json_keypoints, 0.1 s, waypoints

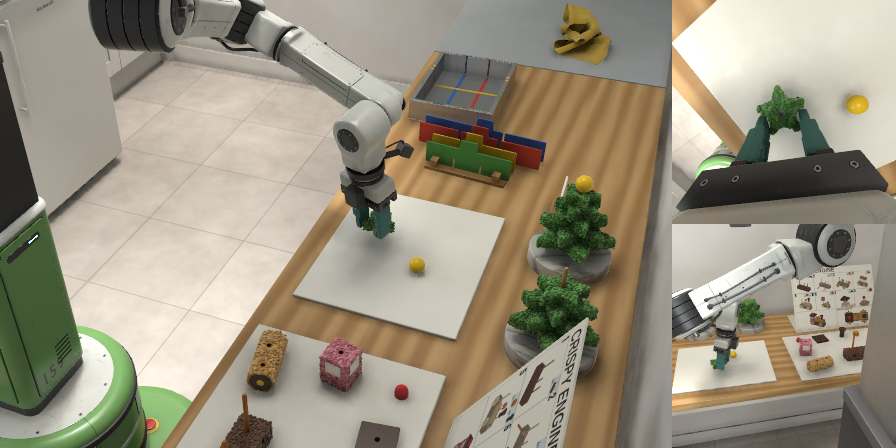R 591 267 57, 7 16 -98, 92 -40 0, 42. Base. Camera 972 -904 971, -29 75 -60, 93 36 0
{"arm": {"points": [582.9, 248.2, 175.3, 563.1, 279.6, 57.0, 619.8, 254.8, 57.2]}, "base": [0.0, 0.0, 0.000]}

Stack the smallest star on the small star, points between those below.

{"arm": {"points": [595.9, 242.2, 275.3, 577.3, 272.8, 157.0, 631.6, 250.2, 157.2]}, "base": [-0.3, -0.2, 0.000]}
